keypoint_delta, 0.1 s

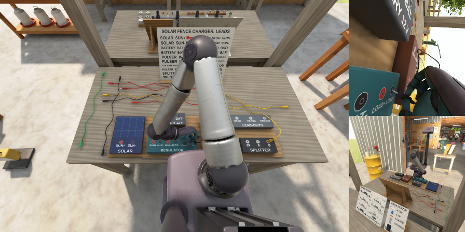R 110 715 224, 61 62 -50, 64 0 77, 1, tips 18 34 106, 19 55 108, 7 45 62, -10 43 55, -22 42 51. Base. Head 0 62. Camera 1642, 0 88 47, 100 0 0

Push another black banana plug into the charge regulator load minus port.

R493501503502500504497500497t503521486i506476478m500500500r500500500l500500500 B500500500
